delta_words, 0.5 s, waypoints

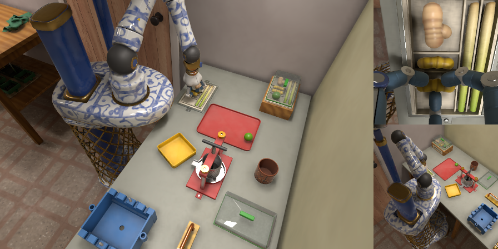R 33 853 900, 5 99 11, 57 6 -82, 21, tips 0 -19 132, 15 8 132, -17 9 133. Base. Camera 882, 0 78 63, 100 0 0

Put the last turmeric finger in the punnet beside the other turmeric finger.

R right 1 down 13 tipaway 0 close 15t500501500i499501500m502498499 B500500500
